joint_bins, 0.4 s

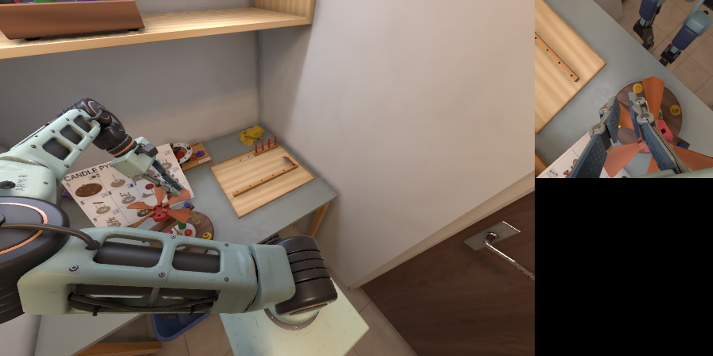R joints -70 58 -78 86 38 89 112, 466 157 318, -19 -31 -93, -86 51 0, 16. Torso joints 435. Base. Camera -13 93 789, 56 -35 -74, -53 -85 0

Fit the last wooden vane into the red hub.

137 114 132 166 116 72 49 30 128 128 128 128
